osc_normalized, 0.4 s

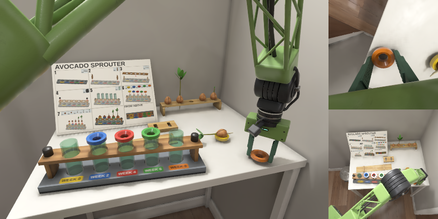R 897 -223 13, 0 0 -100, 9 100 0, 53. Base. Camera 310 -217 402, 79 47 -40, 51 -86 -1

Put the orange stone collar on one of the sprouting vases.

[-0.192, 0.283, 0.343, 0.001, -0.002, 0.037, 0.21, 0.000, 0.000, 0.000]
